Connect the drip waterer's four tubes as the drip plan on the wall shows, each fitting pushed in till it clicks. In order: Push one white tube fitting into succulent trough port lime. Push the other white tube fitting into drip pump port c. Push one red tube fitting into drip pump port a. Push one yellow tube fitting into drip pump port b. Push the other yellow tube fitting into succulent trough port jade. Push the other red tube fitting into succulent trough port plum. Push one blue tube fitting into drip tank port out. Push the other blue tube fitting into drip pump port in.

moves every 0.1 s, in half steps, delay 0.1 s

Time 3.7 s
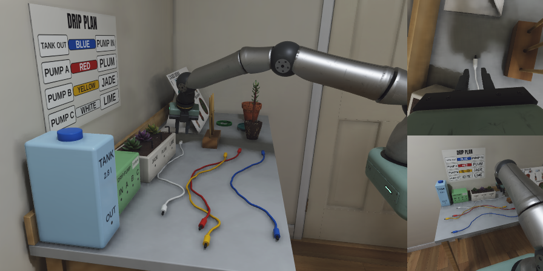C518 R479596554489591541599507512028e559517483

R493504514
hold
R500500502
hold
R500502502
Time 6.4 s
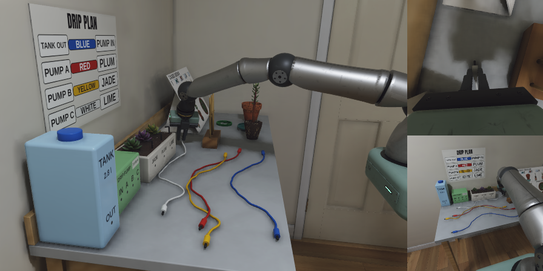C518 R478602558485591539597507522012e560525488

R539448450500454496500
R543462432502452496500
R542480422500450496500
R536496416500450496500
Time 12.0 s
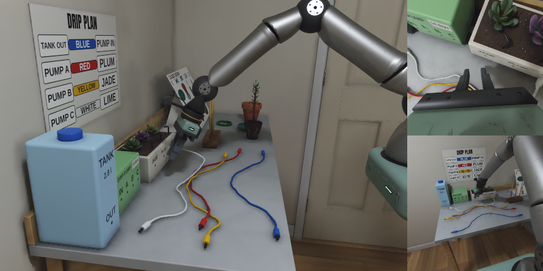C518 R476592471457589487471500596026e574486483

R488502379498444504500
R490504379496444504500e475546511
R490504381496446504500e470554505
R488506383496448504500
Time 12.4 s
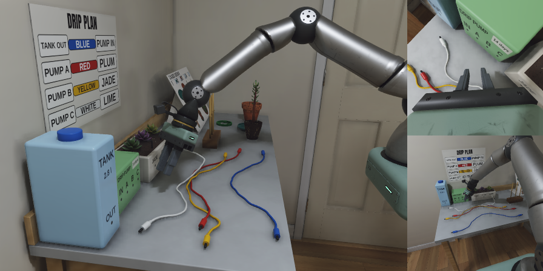C518 R473592445464588469434500575026e570493485

R490506383496448502500
R489508391496452502500
R491510407496464502500
R494512426498478502500
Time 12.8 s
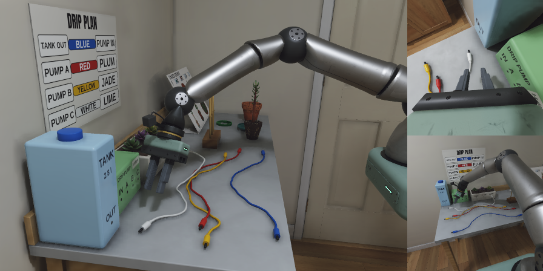C518 R470594420477586455411500546026e562507480

R494512454500490502500
R497512476
R498508492
hold
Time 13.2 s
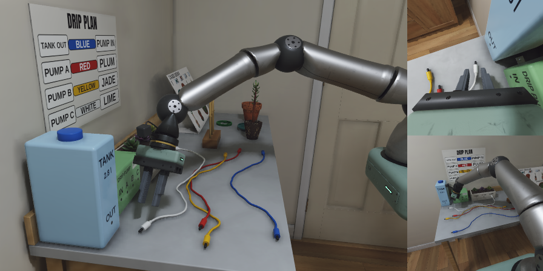C518 R469596411480586453408500539026e558512473

hold
R500500500
R500502500
R500508498502500498500
R498518496504502496500
R494534492508504496500
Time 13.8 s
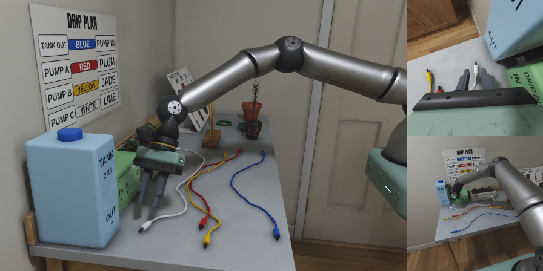C518 R469597411480586454408500539026e557513473

R494544494510504496500
R496542492508504496500
R498536496506502496500
R498524500
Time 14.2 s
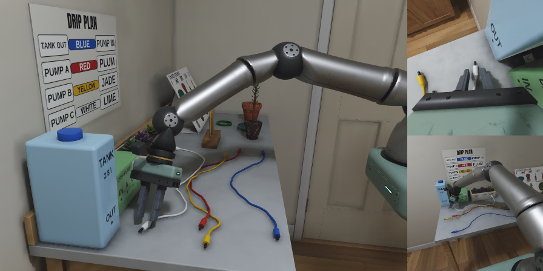C518 R468605409482590460409500542026e555517466

R500514500
R500506500
hold
hold
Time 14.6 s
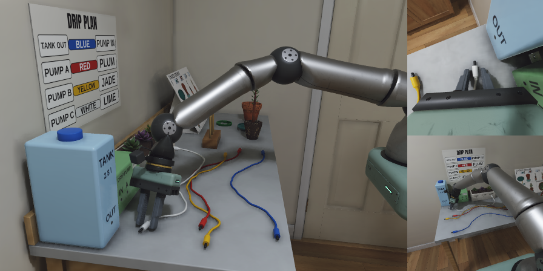C518 R468609409483590461409501542026e554520465

R500500500500502500474
hold
hold
hold
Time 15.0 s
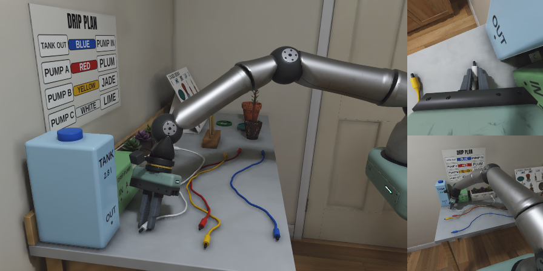C518 R468609409482590461410500543012e554520465

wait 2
R500492500
R500480502500504500500
R500464510500518500500
R501456520500530500500
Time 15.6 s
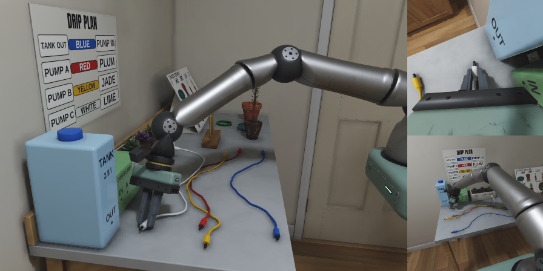C518 R468607409482590461410500544012e555518465

R504456540500540500500
R507464560500548498500
R508474573502552498500
R508486576502552500500
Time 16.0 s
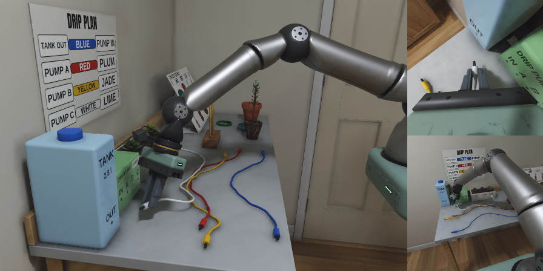C518 R469598418471590468427501568012e560503467

R506494578500552500500
R504500580500552500500
R500504578502550500500
R496508576502550498500
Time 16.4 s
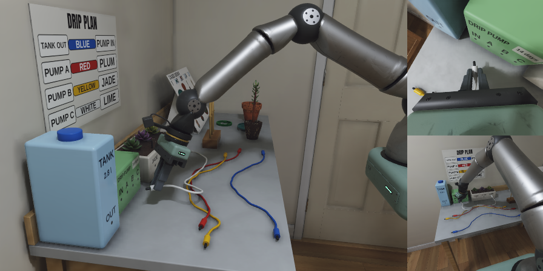C518 R470597435461590482459501591012e565492465

R489514568500552498500
R483516555502552500500
R478516535502544500500
R475512521502536500500
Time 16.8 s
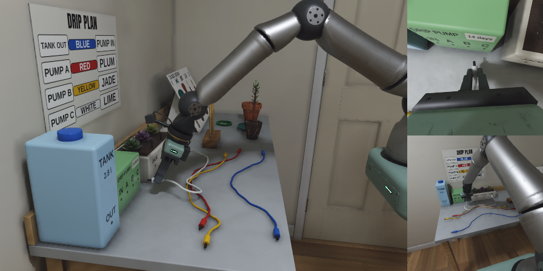C518 R468599450458591499498500600012e565491457

R479508511500522500500
R486502503500510500500
R494500502
hold
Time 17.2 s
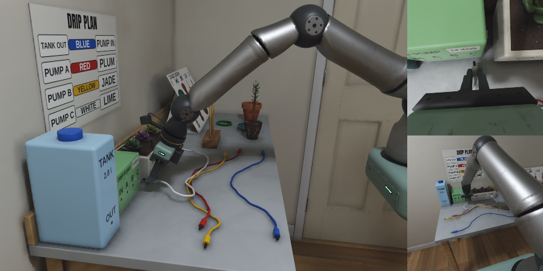C518 R464601453459591507516500599012e562495451

hold
hold
hold
hold
R496500502
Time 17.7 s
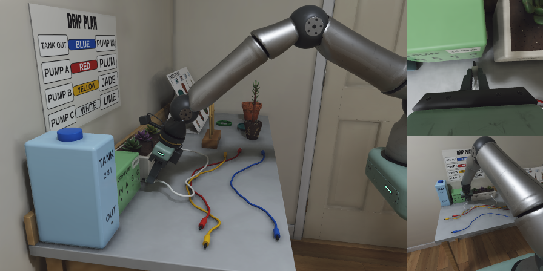C518 R464601453459591507516500599012e562496451

R492500502
R490502502500500502500
R490500502
R490500502
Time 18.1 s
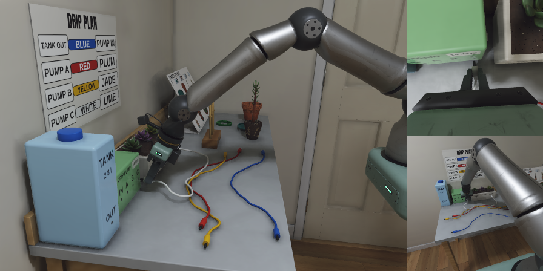C518 R462601453458591507516500599012e561497451

R490500502
R490500502
R488500501
R486500501
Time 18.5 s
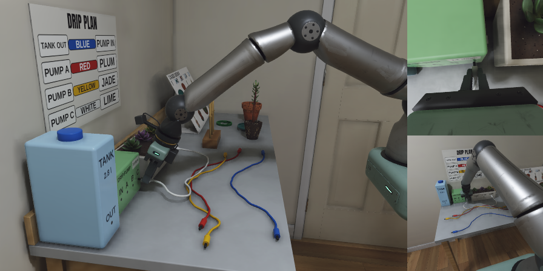C518 R460601453458591507516500599012e561498451

R486500501
R484500503
R482500503
R480500503
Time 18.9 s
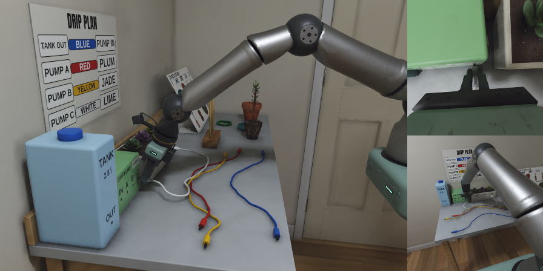C518 R459601454460591507516500599012e560500452

hold
R490500502
R494500502
R498500500
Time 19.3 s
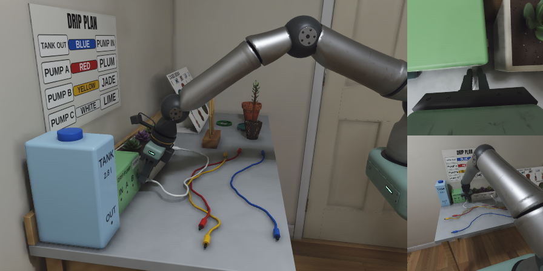C518 R458601454459591507516500599012e559501452

R500500500
R502500500
hold
hold
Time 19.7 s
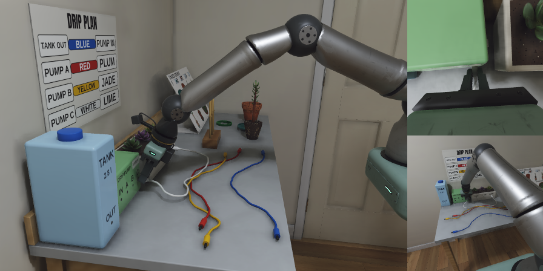C518 R458601454458591507516500599012e560500452

hold
R504500500500500500514
hold
hold
hold
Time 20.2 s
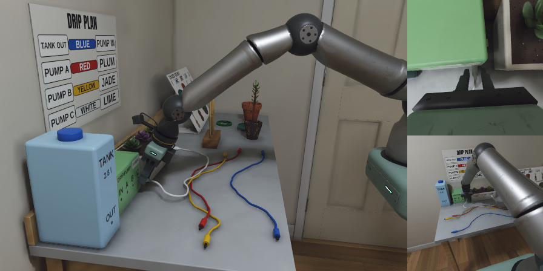C518 R458601454458590507516500599026e560500452

R500498498500498498500
R504490496500490498500
R514480493500480498500
R533468484500466496500
R550464468500454494500
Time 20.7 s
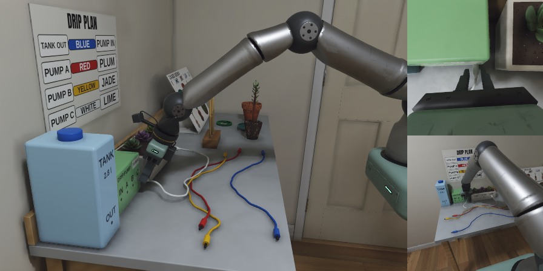C518 R460599453459591504508500600026e561498454

R562470453500446494500e531454552
R571480439500444494500e530462546
R573488434500444492500e524470533
R576494430502444492500e519478525
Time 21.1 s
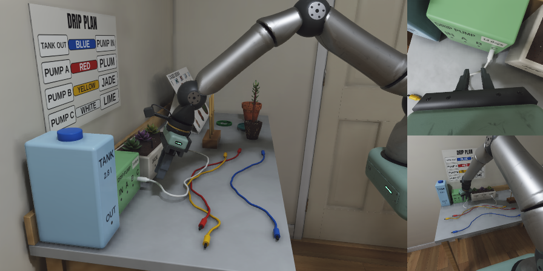C518 R473593443464593489470500596026e568488464

R574500430504444494500
R572504429502444494500
R569508431502444494500
R565510437504446494500
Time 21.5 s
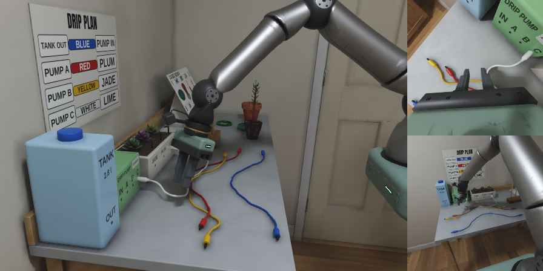C518 R489592427475594478433499574026e571484468

R555512445506448496500
R540514460504452496500
R523516477502466496500
R511514489502480498500
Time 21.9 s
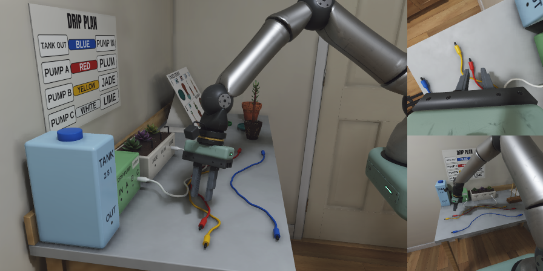C518 R501594416488596475410500543026e570485469

R504508494
R500502498500498500500
hold
hold
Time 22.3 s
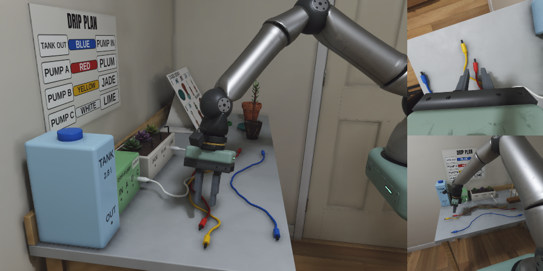C518 R502596414491596474406500534026e569487469

R500506500496500502500
R498514498494498502500
R498524498490496504500
R498530496486496503500
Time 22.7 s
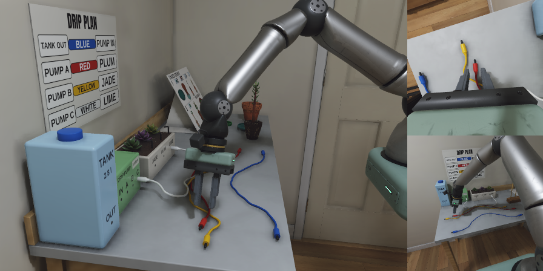C518 R502598414490595471406500533026e568488470

R498534498488498503500
R498534498492498504500
R500532498
R500526500
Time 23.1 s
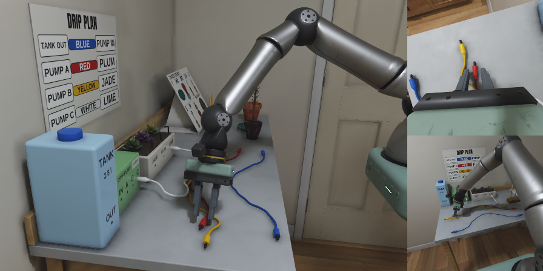C518 R501606413488592464405500531026e566495476

R500518500
R502512500
hold
hold
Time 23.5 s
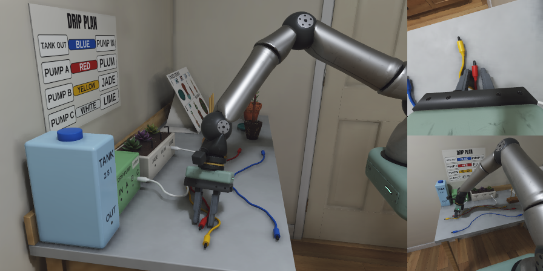C518 R501609413488592464405500531026e565497476

R500500500498500500474
hold
R500500500500500500500
hold
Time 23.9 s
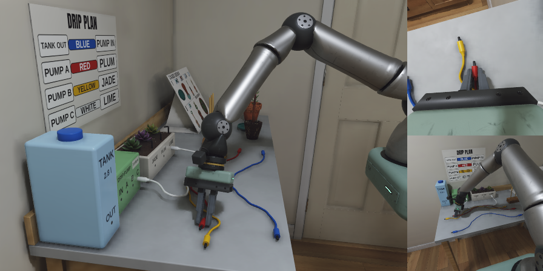C518 R501609413488592463405500531012e565498476

hold
hold
R498492500500502500500
R498482502500506500500
R494466504500518500500
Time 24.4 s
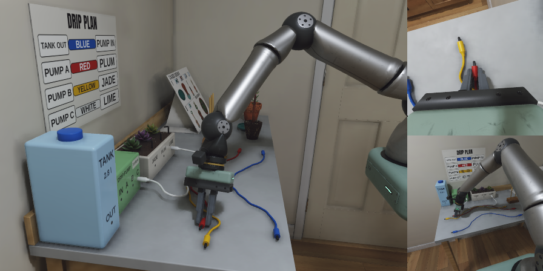C518 R501609413488592463405500531012e565497476

R486456507500532500500
R465454516500546500500
R449462526498554500500
R436474533498556502500
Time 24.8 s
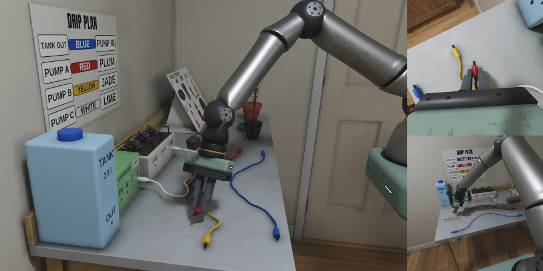C518 R497600415480592467415500552012e568489472

R432486537500556502500
R430496537500556502500
R430502535500558502500
R432508535500558502500
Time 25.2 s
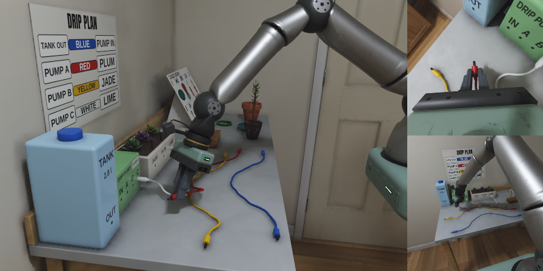C518 R483597423467592477445501583012e568486462

R434512531502556502500
R443516527502556502500
R451514522502556504500
R461512516502550502500
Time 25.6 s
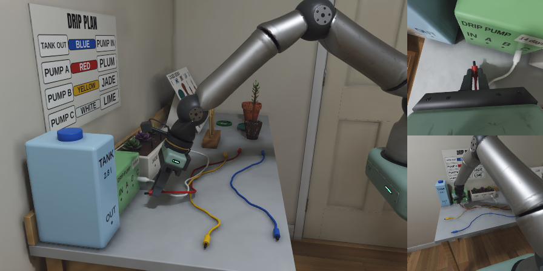C518 R469599430460591494485500599012e564492448

R469510511500540502500
R480508507500524502500
R488504503502510500500
R494502502
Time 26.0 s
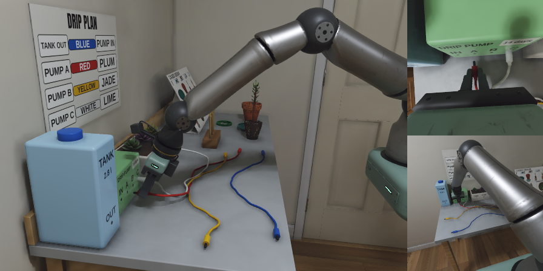C518 R462601433458591506515500599012e562498437

R498502500500500500500
hold
hold
hold
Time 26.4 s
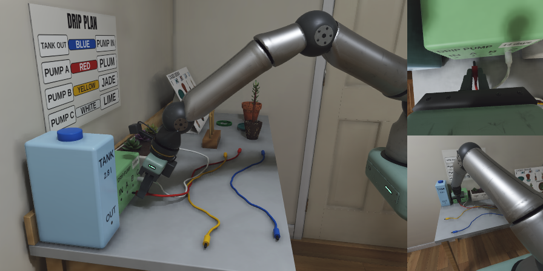C518 R461601433458591507516500599012e561499436

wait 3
R496500500
R492500502500500502500
R490500502
R490500502
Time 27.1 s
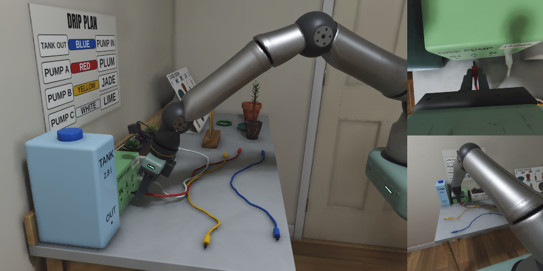C518 R460601433458590507516500599012e561500436

R488500501
R488500501
R490502502
R490500504
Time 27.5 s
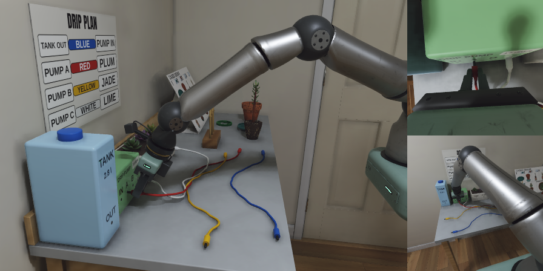C518 R458601433458590507516500599012e560502437

R486500501
R484500501
R484500501
R482500503
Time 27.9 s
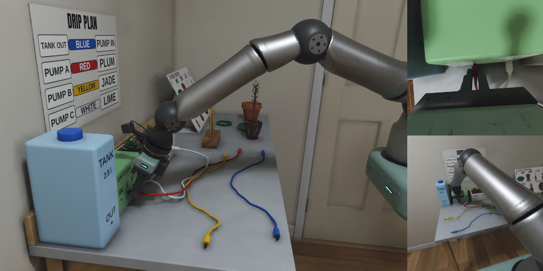C518 R456601434459591507516500599012e559504437

R480500503
hold
hold
R492500502
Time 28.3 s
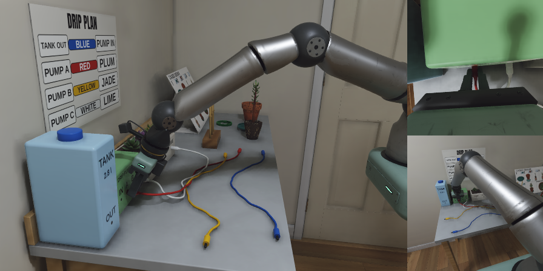C518 R455601434459591507516500599012e558506438

R496500500
R498500500
R500500500
R502500500
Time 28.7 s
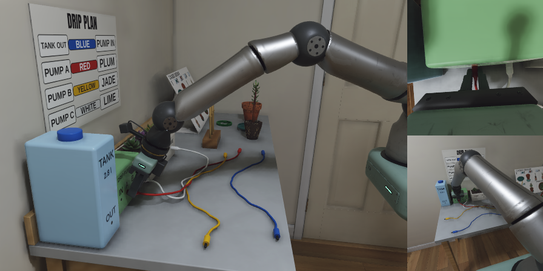C518 R455601434458590507516500599012e559505438

hold
hold
R502500500500500500514
hold
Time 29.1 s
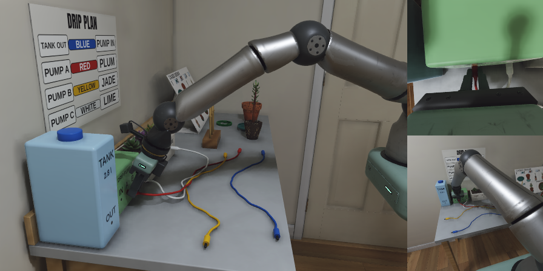C518 R455601434457590507516500599012e559505438

hold
hold
R502498500
R504492498500492500500
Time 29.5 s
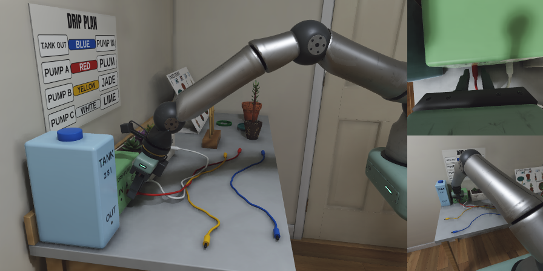C518 R455601434457590507516500599026e559504438

R510484494500480500500
R525474489500466500500
R539464480500454500500
R554468467500448500500
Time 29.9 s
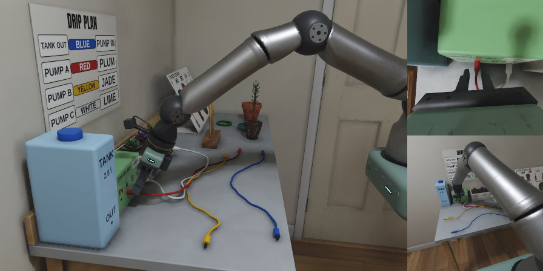C518 R459597432457590499497500600026e561499442

R564478457498446500500
R568486451498444500500
R568492451500444500500
R569498447500442500500
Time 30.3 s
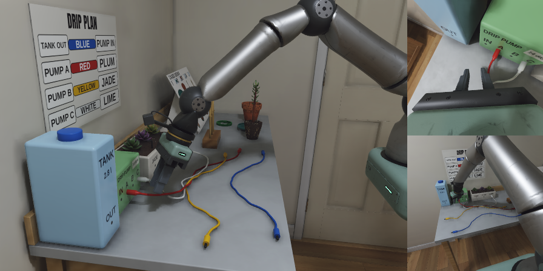C518 R473592423460590481457500590026e566488454

R571500447498444500500
R569502449498444500500
R569504447500444498500
R567508449500444498500
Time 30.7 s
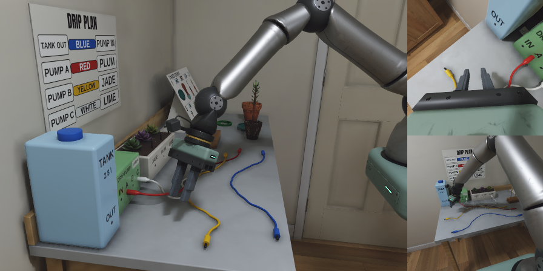C518 R488592411471590466423499564026e569486465

R564510453500444500500
R554514459498446500500
R542514468498452498500e483540529
R525514481500464498500e483536521
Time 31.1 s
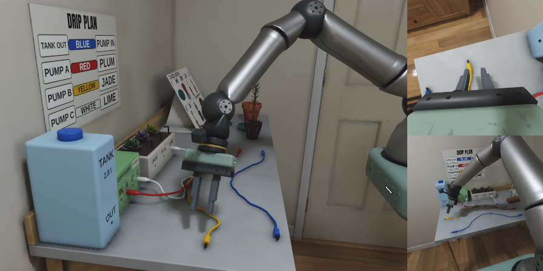C518 R501595401488590457404499527026e568490471

R510512491500478500500e487526511
R504508496e494514504
Re498504500
R500500500500500500500
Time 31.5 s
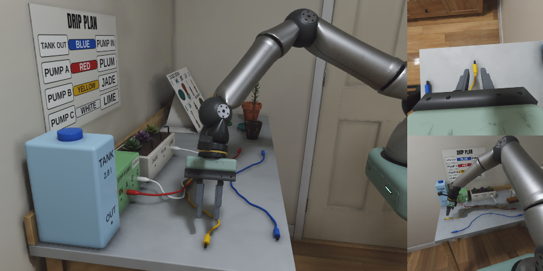C518 R503597399494590456401500513026e565496474

hold
R500502498
R500510498
R500520496
R500534492502500498500
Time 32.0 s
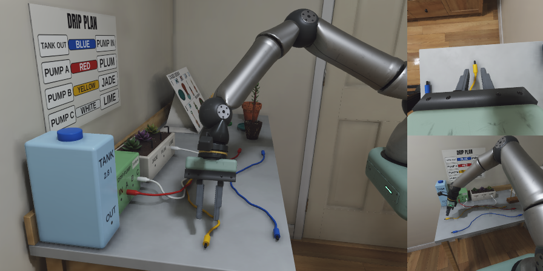C518 R503598399494590456401500513026e565496474

R500542490
R498542492
R500534496
R500524498
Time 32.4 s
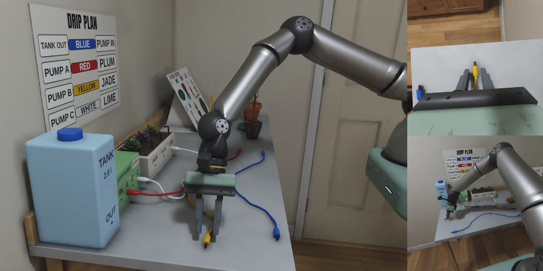C518 R503606397495590457401501513026e562501471

R500514500
hold
hold
R500500500500500500474
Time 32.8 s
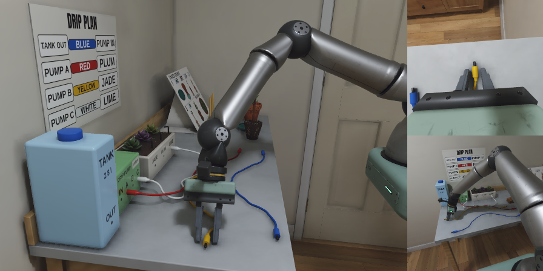C518 R503609397495590457401500513026e561503471

hold
hold
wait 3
R500492500
R498480502500506500500
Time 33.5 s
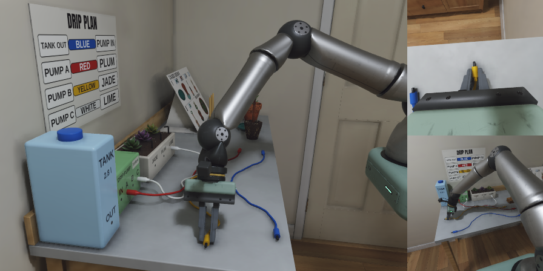C518 R503609397495590457401500513012e561503471

R492464510502520500500
R483454521502532500500
R468456538500544500500
R457468556500552500500
